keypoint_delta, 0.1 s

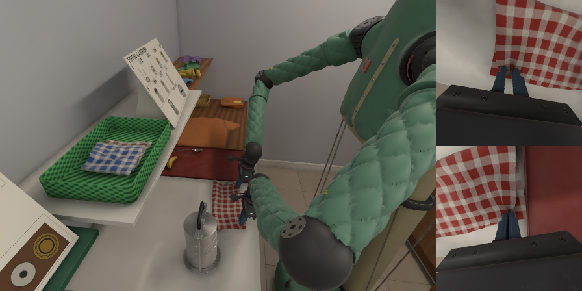R 118 809 891, -26 97 0, -1 0 100, 3. L 119 811 673, -25 97 0, -1 0 100, 16. Base. Camera 827, 1 54 84, 100 -2 0

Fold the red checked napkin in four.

R500499501500500480500500523 L500501491500500516501501484 B500500500
